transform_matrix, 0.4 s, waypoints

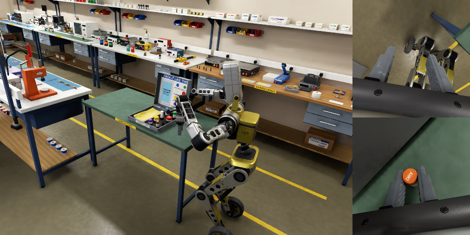R 615 -397 46, 50 43 -75, 66 -75 0, 20. L 291 339 251, 0 0 -100, 26 -97 0, 51. Base. Camera -232 1607 1019, 36 -82 -44, -90 -42 5
right matrix: 0.567 0.658 0.496 0.615 0.498 -0.753 0.430 -0.397 0.657 0.003 -0.754 0.046; gripper: 0.020
left matrix: 0.966 0.260 -0.001 0.291 0.260 -0.966 0.003 0.339 0.000 -0.003 -1.000 0.251; gripper: 0.051
base: 0.000 0.000 0.000

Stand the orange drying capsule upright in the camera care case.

right matrix: 0.569 0.656 0.497 0.613 0.497 -0.755 0.427 -0.398 0.655 0.004 -0.756 0.049; gripper: 0.009
left matrix: 0.962 0.273 0.002 0.290 0.273 -0.962 0.002 0.340 0.003 -0.001 -1.000 0.251
